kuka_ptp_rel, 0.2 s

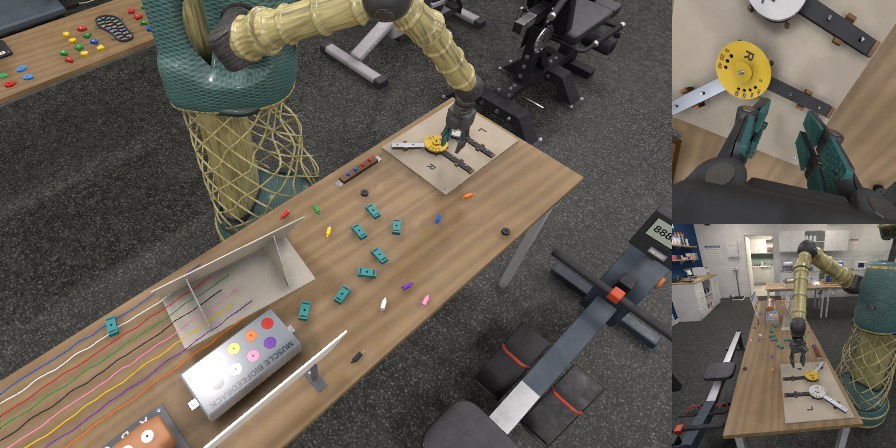R joints 122 13 24 94 -44 -40 -22, 788 -137 110, -1 0 -100, 88 -48 -1, 46. Torso joints 688. Base. Camera 605 -1424 1232, -11 60 -79, 98 19 0

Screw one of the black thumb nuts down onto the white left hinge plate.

PTP_REL {A1 -2.07, A2 4.00, A3 1.27, A4 -4.96, A5 -1.37, A6 -4.12, A7 -10.09}
SET_torso({t1 -1.8})
